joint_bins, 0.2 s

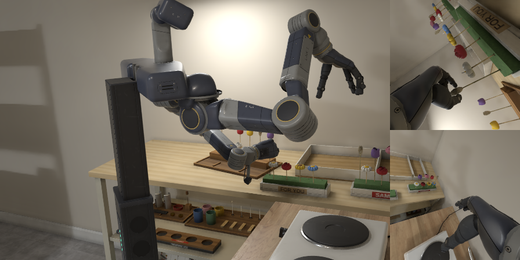R joints 55 96 -41 94 73 -110 34, 486 -294 494, 1 1 -100, 100 -8 1, 96, tips 15 -12 123, 21 106 124, 4 106 125, -13 107 122, -28 104 102. L joints 39 52 -122 96 -40 -100 27, 510 218 176, 48 87 -8, -88 48 -7, 10, tips 15 -31 124, 15 -66 125, 7 -45 63, -10 -42 56, -22 -41 51. Torso joints 706. Base. Camera -286 -1393 743, 27 93 -25, 95 -30 -7

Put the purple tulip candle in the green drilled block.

128 128 128 128 128 128 128 255 128 128 128 128 128 128 128 128 128 128 128 128 128 128 128 128 128 128 128 128 128 128 40 128 129 128 128 129 128 128 129 133 128 129 132 127 128 130 128 128 128 128
